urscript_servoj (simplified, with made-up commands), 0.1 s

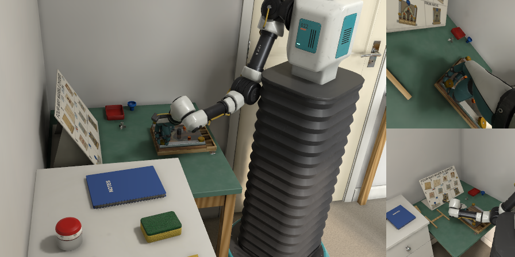R joints 17 1 71 -35 -97 101, 432 -348 60, 0 0 -100, -23 -97 0, 9, tips 10 34 122, 31 56 124, 2 60 124, -10 42 56, -22 41 51. Torso joints 452. Base. Camera 1473 763 978, -64 -59 -49, -70 71 6
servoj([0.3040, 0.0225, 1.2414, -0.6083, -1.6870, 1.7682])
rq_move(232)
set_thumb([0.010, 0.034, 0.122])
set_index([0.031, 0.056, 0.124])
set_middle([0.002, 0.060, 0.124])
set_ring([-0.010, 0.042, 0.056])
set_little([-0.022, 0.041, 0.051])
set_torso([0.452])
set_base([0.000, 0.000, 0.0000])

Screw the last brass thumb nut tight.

servoj([0.3647, 0.0306, 1.1600, -0.5747, -1.7672, 1.9162])
rq_move(255)
set_thumb([0.027, 0.073, 0.100])
set_index([0.019, 0.034, 0.112])
set_middle([0.005, 0.040, 0.113])
set_ring([-0.011, 0.042, 0.056])
set_little([-0.021, 0.041, 0.051])
set_base([0.000, 0.000, 0.0003])
